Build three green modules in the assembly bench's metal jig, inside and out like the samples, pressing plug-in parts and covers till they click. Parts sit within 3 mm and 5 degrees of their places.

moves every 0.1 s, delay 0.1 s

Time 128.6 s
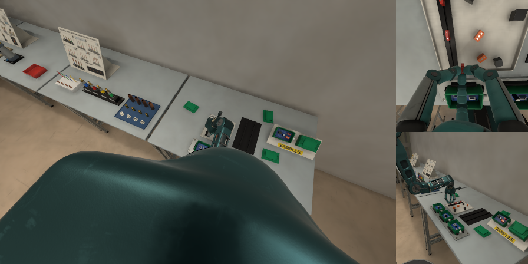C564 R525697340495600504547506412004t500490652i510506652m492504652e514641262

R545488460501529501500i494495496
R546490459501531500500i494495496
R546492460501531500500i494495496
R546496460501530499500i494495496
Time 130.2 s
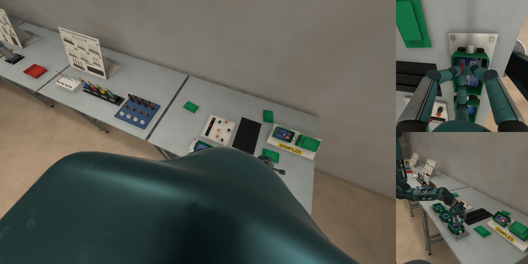C564 R588698286507599512421513441004t500490652i510506652m492505652e508644244

R500502500i494494496
Ri494494496
Ri494494496
Ri494494496
Ri494494496
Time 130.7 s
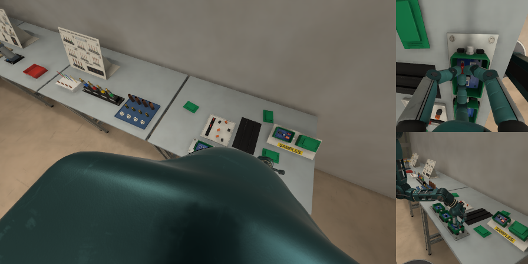C564 R588699286508599511421513441004t500490652i510506652m492505652e508644244

Ri494494496
Ri494494496
Ri494494496m504498498
Ri494494496
Ri494494496
Ri494494496
R500501500i494494496
R500503501i494494496
R500504501i494494496
R500504501i494494496
R500503501i494494496
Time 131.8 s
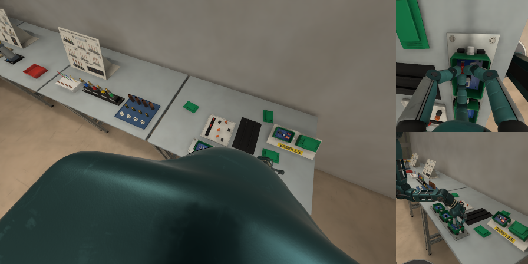C564 R588700286508599511421513441004t500490652i510506652m492505652e508644244

R500502500i494494496
Ri494494496
Rt500505498i495494497m502498499
Ri495494497
